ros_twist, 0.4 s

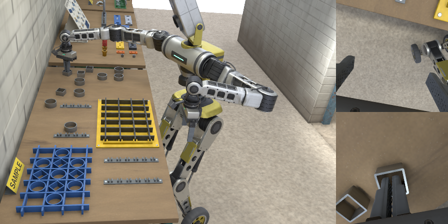R 407 -647 30, 0 1 -100, 51 -86 -1, 4. L 325 345 151, 0 0 -100, -49 -87 0, 110. Base. Camera 1223 1248 975, -56 -65 -51, -79 61 10

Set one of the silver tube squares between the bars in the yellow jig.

right_twist: {linear: {x: -0.001, y: 0.000, z: -0.028}, angular: {x: 0.00, y: 0.00, z: 0.00}}
right_gripper: {position: 0.020}
left_twist: {linear: {x: 0.000, y: 0.000, z: 0.000}, angular: {x: 0.00, y: 0.00, z: 0.00}}
left_gripper: {position: 0.110}
cmd_vel: {linear: {x: 0.000, y: 0.000}, angular: {z: 0.000}}
